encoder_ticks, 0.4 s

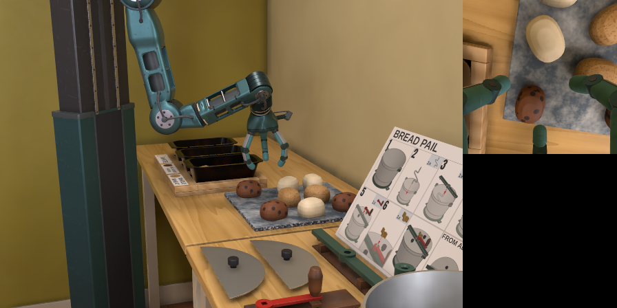R joints -26 4 112 44 -107 102, 342 213 116, 8 6 -100, 49 -87 -2, 77, tips 0 -47 152, 40 23 152, -41 24 152. Torso joints 745. Base. Camera 1064 -1164 529, -51 83 -24, 86 52 -1
1751,2094,3319,2544,832,3203,77,0,-47,152,40,23,152,-41,24,152,745,0,0,2048

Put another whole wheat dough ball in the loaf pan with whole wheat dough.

1879,2175,3191,2554,857,3121,77,0,-47,152,41,23,152,-41,24,152,745,0,0,2048
